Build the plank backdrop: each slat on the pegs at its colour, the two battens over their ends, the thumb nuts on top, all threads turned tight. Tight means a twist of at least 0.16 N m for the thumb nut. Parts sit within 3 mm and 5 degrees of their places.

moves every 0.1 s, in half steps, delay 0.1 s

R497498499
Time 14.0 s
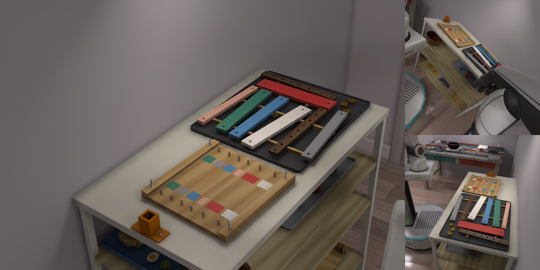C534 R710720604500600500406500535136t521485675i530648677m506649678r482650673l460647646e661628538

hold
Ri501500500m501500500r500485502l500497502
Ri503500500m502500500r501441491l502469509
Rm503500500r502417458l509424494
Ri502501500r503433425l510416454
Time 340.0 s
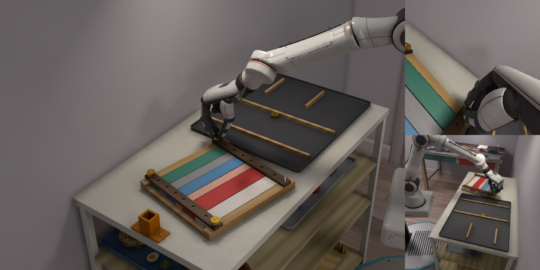C534 R501765652497600502421496561008t521552677i533581678m509581678r486557594l470556585e625665608

R503518501499554498500m500510505
R502518499498556496500
R502518499498558496500
R503518501498558496500
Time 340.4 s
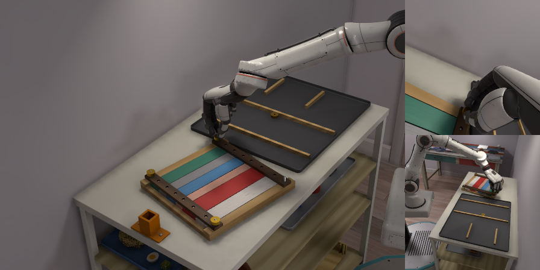C534 R500765652497600502447496585008t521552677i533581678m509581678r486557594l470556585e620667607

R503518501498558496500
R502518499499556498500
R502518499499556498500
R501510502499558498500m500498499
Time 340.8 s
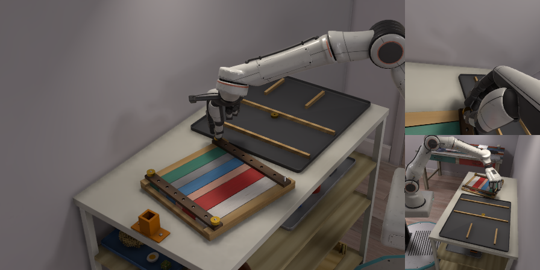C534 R500766652499600503488497599011t521552676i533581678m509588681r486557594l470556585e609673605

R501510502498558496500m500492496
R501510502499558498500m500492496
R501508502499556498500t502499501
R501508502499556498500t502498501m500495498
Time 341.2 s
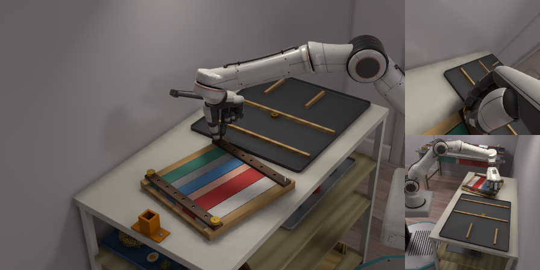C534 R500766652500600503531497595009t520553676i533581678m509585679r486557594l470556585e596683606

R501510502499554498500t502498501
R501510502499542498500t503498501m500495498
R501510502499528498500m499494498
R500510500499514498500m499494497
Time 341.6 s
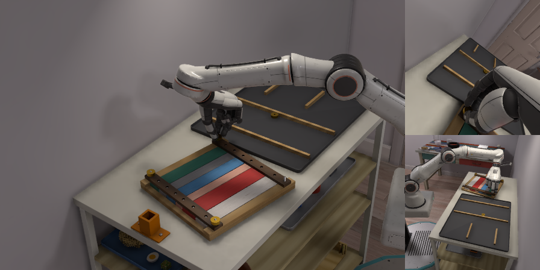C534 R500766652502600503564497577009t520552677i533581678m509584679r486557594l470556585e585697609

Rm499493497
Rm500493497
Rt501499500m500492497
R500506500i500500501
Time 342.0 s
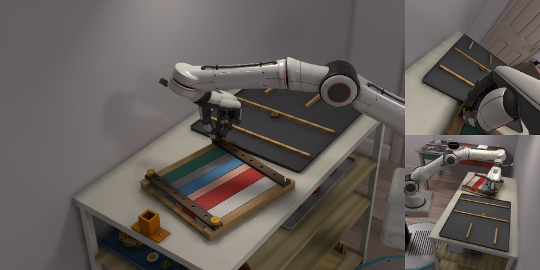C534 R500766652502600502569497573010t522551677i533581678m509584679r486557594l470556585e582701609

R500496500m500492497
R500488500t500501499m500491496
R500484500t500502499
R502486499501496502500
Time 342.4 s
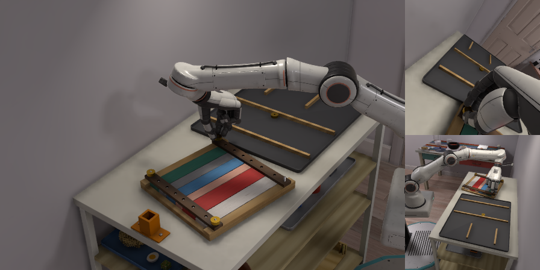C534 R500766652503600502569496573011t523550677i533582679m509583679r486557594l470556585e582702609

R504492498501482502500t499501500i500500499m500496498
R505494502500468500500m500504502
R503494503500452500500m500506503
R503496501501442502500
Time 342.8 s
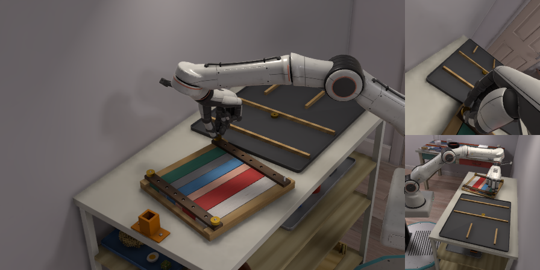C534 R500764652503600502559496581006t522552676i533581678m509576676r486557594l470556585e586695608

R504496498501436502500
R504496500501434502500
R504498500501432502500
R504496500499432503500
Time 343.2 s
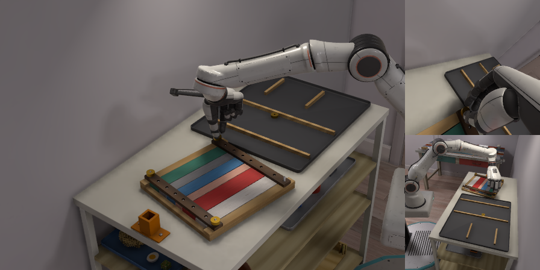C534 R500764652502600503515497599008t522552677i533581678m509581678r486557594l470556585e601679606

R505496502499432503500
R505496502500432504500
R505496502500430504500
R505496502499434503500
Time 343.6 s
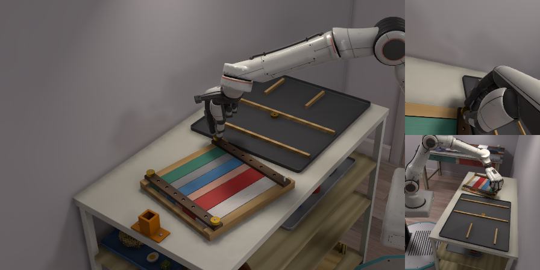C534 R501764652500600503463498593008t522552677i533581678m509581678r486557594l470556585e616669606

R505498502499440503500
R503498503499442503500
R503496503499448503500
R503494503499458503500
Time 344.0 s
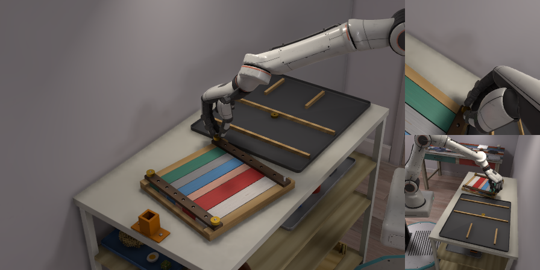C534 R501764652499600502424498565008t522552677i533581678m509581678r486557594l470556585e625665608

R503496503499462503500
R503496503499462503500
R501498502499464503500
R501496502498464501500
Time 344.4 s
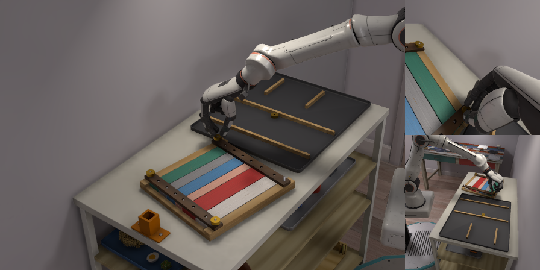C534 R501764652498600501408498539008t522552677i533581678m509581678r486557594l470556585e627664611

R503496503498464501500
R503496501498462501500
R501498502498458501500
R501498502496454502500
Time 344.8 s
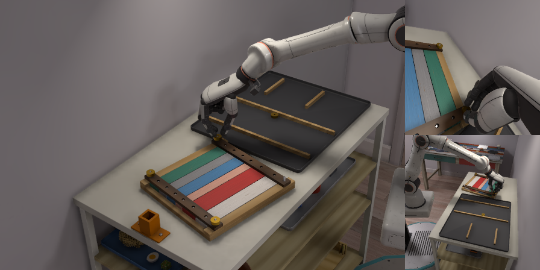C534 R501764652498600501401498512008t522552677i533581678m509581678r486557594l470556585e626665614

R502496504496450502500
R502496504498444501500
R501496502498436501500
R501498502496434502500
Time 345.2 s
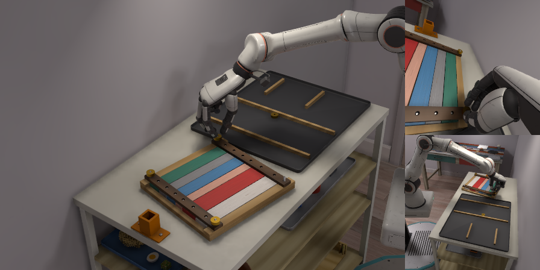C534 R501764653498600500403498474008t522552677i533581678m509581678r486557594l470556585e621669620

R502498504496434502500
R502498504497432499500
R501498502497432499500
R501500502497430499500
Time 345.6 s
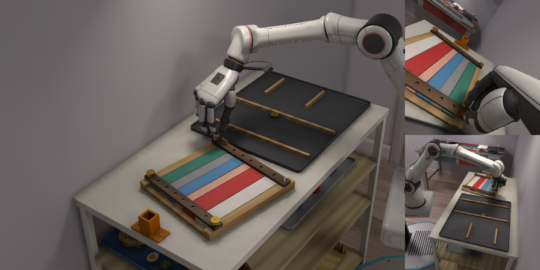C534 R501764653498600498428497430008t522552677i533581678m509581678r486557594l470556585e610678629

R502500504499434498500
R501500502498444496500
R500498500498452496500
R500500500498456496500
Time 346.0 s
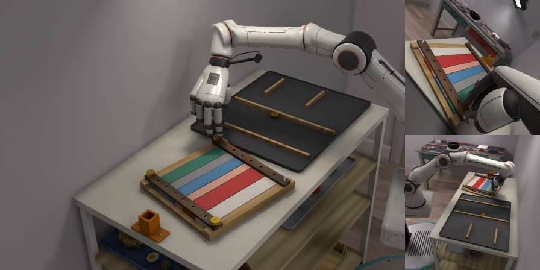C534 R501764653498600497470497405008t522552677i533581678m509581678r486557594l470556585e596694636

R502500499498466496500
R502500499498476496500
R504500498499480498500
R503508497499488498500
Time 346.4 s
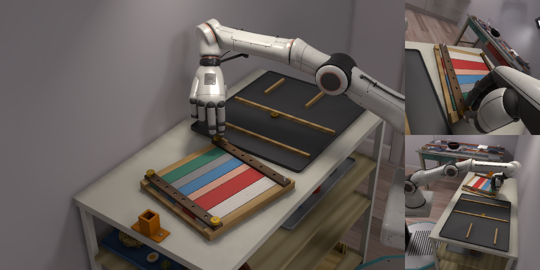C534 R500763653500600497496497400008t522552677i533581678m509581678r486557594l470556585e586713639

R505514496
R506518498
R506516498499506498500
R504514500502516499500
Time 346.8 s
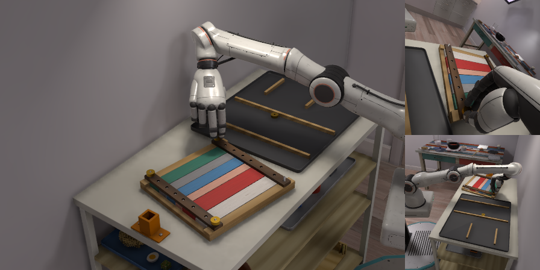C534 R500766653500600496502496400008t522552677i533581678m509580677r486557594l470556585e584719640

R505512502502524499500m500503502
R506512504500534500500t500501500m501504503
R506512504500542500500
R506512504502550499500m501505504
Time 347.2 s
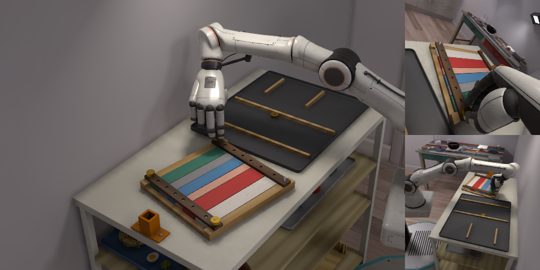C534 R500766652500600496484496401008t521551677i533581678m509579676r486557594l470556585e591703638

R506512504502554499500
R507514501500556500500m500505504
R507514501500556500500m500505505
R507514501502556499500m500506505
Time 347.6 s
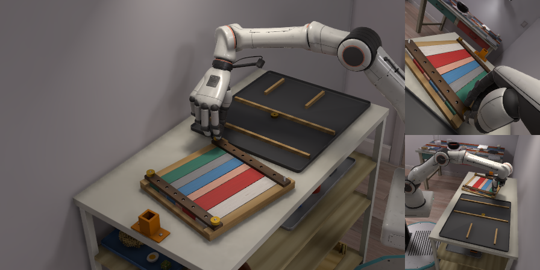C534 R500766653499600496447496415008t521551677i533581678m509579676r486557594l470556585e602687633

R507514501502556499500m501507505
R506516500502556499500t500501500
R506516500502558499500m501508505
R506516500501558497500
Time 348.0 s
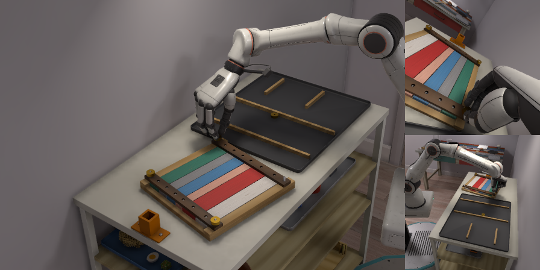C534 R500766653497600497417496445007t521552677i533581678m509579677r486557594l470556585e613675626

R506516498499556498500m500509505
R506518498499554498500
R506518498501550497500t500499500m500509505
R506518498501548497500m500510505
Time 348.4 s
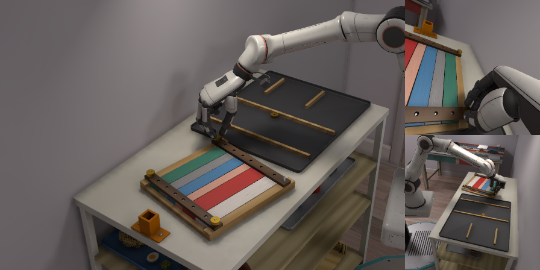C534 R501765653496600498401496485007t521552677i533581678m509579677r486557594l470556585e622668619

R506518498501544497500
R504520500501538497500m501510505
R504520500500536496500m501510505
R504520500500536496500
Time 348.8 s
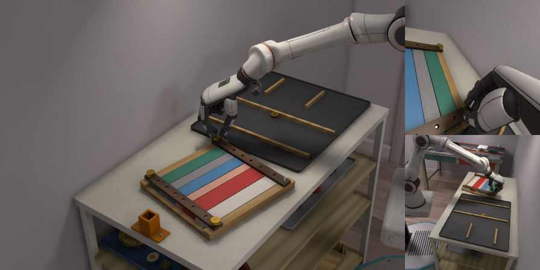C534 R501765652496600500402496518008t521551677i533581678m509580677r486557594l470556585e626665614

R504520498501534497500m501511505
R504518500499534498500
R504518500498536496500
R503518501498540496500m500511505
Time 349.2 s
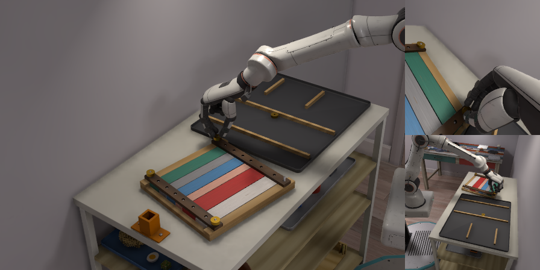C534 R501765652496600501410496543008t521551677i533581678m509581677r486557594l470556585e627664610

R503518501500542496500
R503518501500546496500
R503518503499554498500m500511506
R503518503499558498500
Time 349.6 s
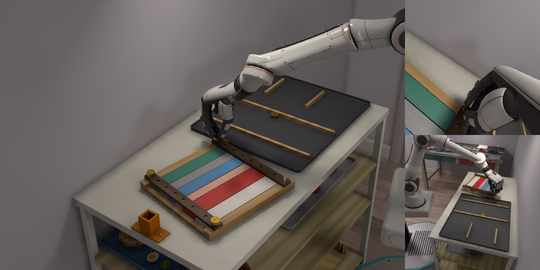C534 R501765652497600502427496569008t521551677i533581678m509581677r486557594l470556585e624665608

R503518503500556496500
R503518503500556496500
R503518503499558498500
R503518503499558498500
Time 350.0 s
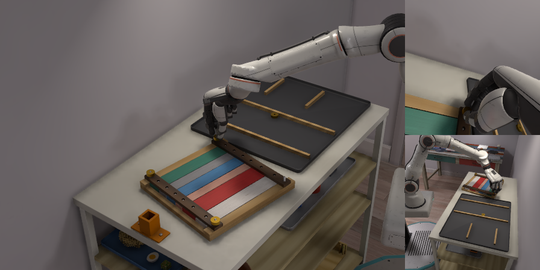C534 R500765652498600503463496593008t521551677i533581678m509580678r486557594l470556585e616669606

R503518503498558496500m501512506
R503518503497558497500
R503518501497556497500
R503518501497558497500m500513505
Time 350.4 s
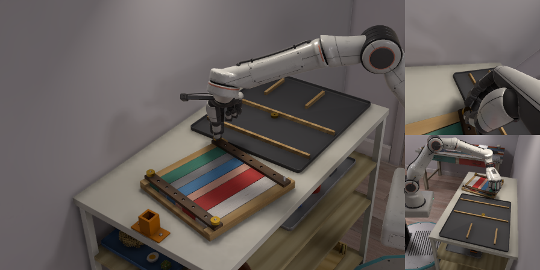C534 R500765652499600504505496600008t521551677i533581678m509581678r486557594l470556585e604676605

R503518501499558498500
R503518503499558498500m500512505
R505516502497556499500
R505518502496546500500
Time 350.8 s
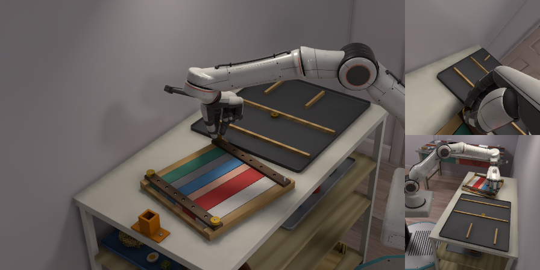C534 R500765652501600504547496588009t521551677i533581678m509582678r486557594l470556585e591689607

R503518503497536499500
R503518501497522499500m501511506
hold
hold
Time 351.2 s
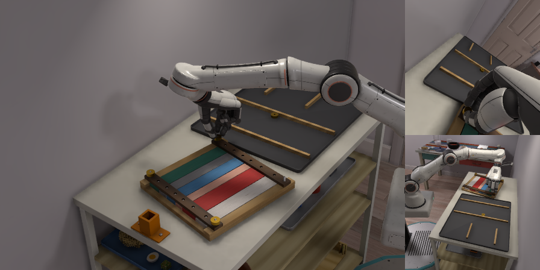C534 R500765652502600504569496573009t521552677i533581678m509582678r486557594l470556585e583701609

hold
R504506498
R504498498
R502494499
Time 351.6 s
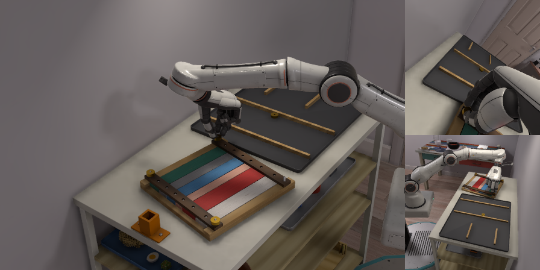C534 R500765652502600503569496572009t521552677i533581678m509582679r486557594l470556585e582701609

R499492503500496500500m500499499
R501492502500484500500m499491495
R503496501500470500500m499491495
R504494500500454500500m500494497
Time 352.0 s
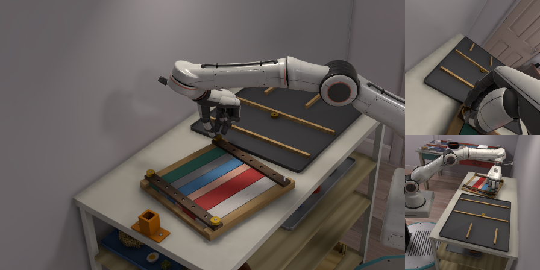C534 R500765652503600503565496576011t521551677i533581678m509587681r486557594l470556585e583699609

R504494500501442502500
R504496500499434503500m500499500
R504496498499430503500
R504498500501428502500
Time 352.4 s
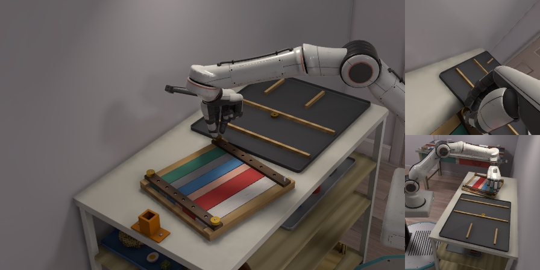C534 R500764652502600503529497596009t521551677i533581678m509581678r486557594l470556585e596683606

R506496500502430504500
R504496500500430504500
R504496500499428503500
R505498502501428502500
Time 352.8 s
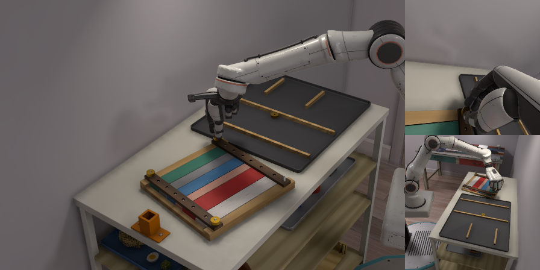C534 R500764652500600503475497597009t521551677i533581678m509581678r486557594l470556585e612671606

R505496502499428503500
R505496502499436503500
R503496503499446503500
R503498503499454503500
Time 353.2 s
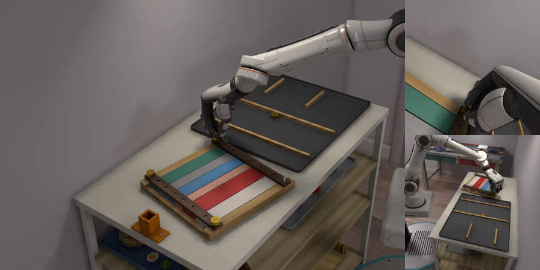C534 R501764652499600502429498570009t521551677i533581678m509581678r486557594l470556585e624665608

R503496503499458503500
R503496503499460503500
R502496504499462503500
R502496504498464501500
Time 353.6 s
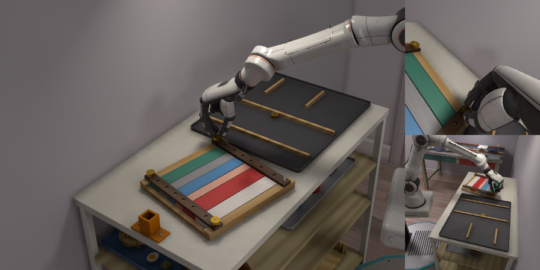C534 R501764652498600502408498540009t521551677i533581678m509581678r486557594l470556585e627664611

R503496501496464502500
R503496501496462502500
R501496502499460503500
R501498502499458503500
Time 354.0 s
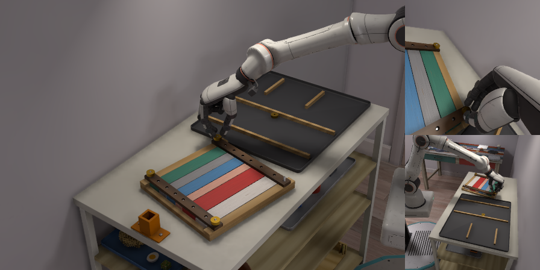C534 R501764652498600500401498517009t521551677i533581678m509581678r486557594l470556585e626665613

R503498501498454501500
R501496502498446501500
R501496502496440502500
R501496502496434502500
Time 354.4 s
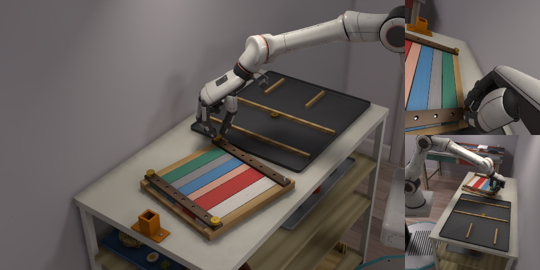C534 R501764653498600500402498481009t521551677i533581678m509581678r486557594l470556585e622668619

R502498504498428501500
R502498504497426499500
R499498503497428499500
R499498503497428499500
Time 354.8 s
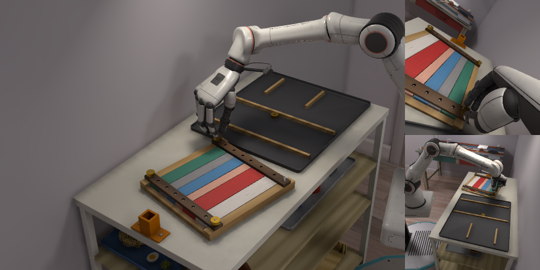C534 R500764653498600498430497429009t521551677i533581678m509581678r486557594l470556585e607680630

R501500502497432497500
R501500502497442497500
R500498500499448498500
R502498499499454498500
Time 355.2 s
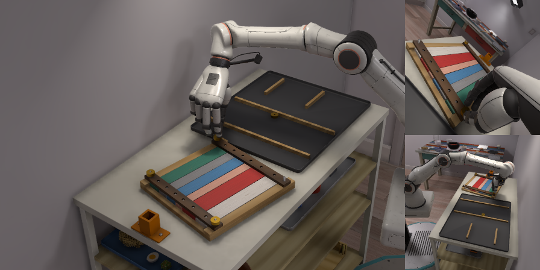C534 R500764653498600497471497404009t521551677i533581678m509581678r486557594l470556585e594698637

R502500499498462496500
R502504499498472496500
R503510497498486496500
R503516497
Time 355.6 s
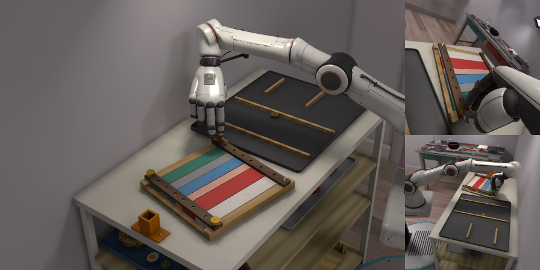C534 R500764653499600497495497400009t521551677i533581678m509581678r486557594l470556585e587712639

R504516498499504498500
R504516500502510499500
R505514502502518499500
R505514502500530500500t500501500m500503502
